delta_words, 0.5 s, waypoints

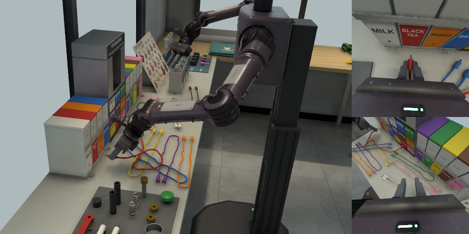R 5 595 1842, -49 75 -45, -67 0 74, 24. L -206 788 1256, -56 82 11, 19 0 98, 14. Base. Camera 1620, 2 44 90, 100 -5 0

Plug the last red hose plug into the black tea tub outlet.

R away 1 tipaway 0 L left 8 down 7 away 2 ccw 2 close 14 B501500500
